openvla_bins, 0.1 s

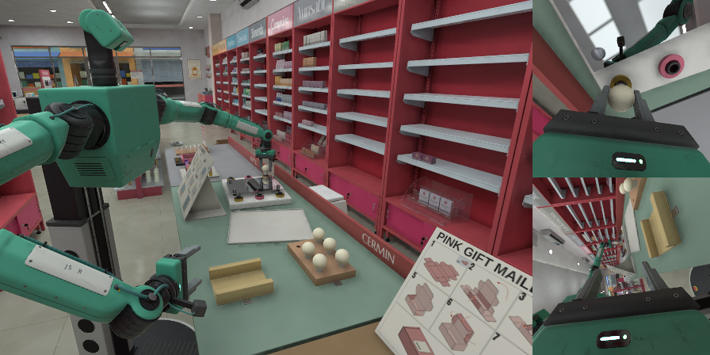R -171 212 774, 30 -14 94, 1 99 14, 74. L -2 -46 1900, 1 96 29, -94 -9 33, 43. Base. Camera 618, -2 -95 -30

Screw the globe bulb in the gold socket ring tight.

128 128 128 128 128 128 172 128 128 128 129 149 135 90 128 128 128
